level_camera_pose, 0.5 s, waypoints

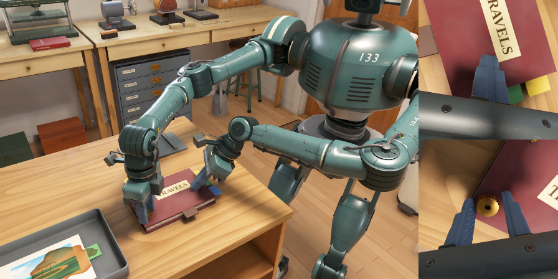R -145 579 558, 0 100 0, 22 0 98, 34. L -30 576 655, -57 82 -5, -9 0 100, 0. Base. Camera 617, 1 55 84, 100 -1 0
R464645390500600500522500598034 L493644414443582495491500600000 B500500500

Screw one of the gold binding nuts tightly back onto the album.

R464645389500600500422500562013 L493645414444583495490500600000
